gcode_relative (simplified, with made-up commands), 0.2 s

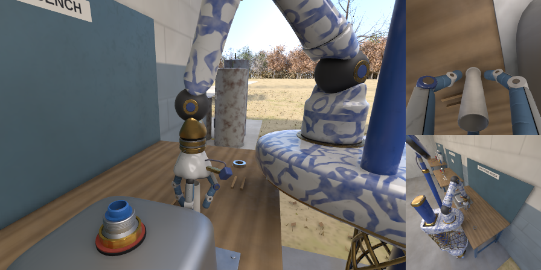R 253 312 39, 0 0 -100, 37 93 0, 48, tips 0 -32 146, 27 16 146, -28 16 146. Base. Camera -91 616 349, 69 -67 -27, -70 -72 0

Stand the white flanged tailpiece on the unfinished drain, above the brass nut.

G91 G1 X0.0 Y0.0 Z0.0 A0.0 B0.0 C0.0 S41.1
M100 (thumb) 0.0 4.6 -0.3
M100 (index) -4.5 -2.1 0.0
M100 (middle) 4.4 -1.7 -0.1
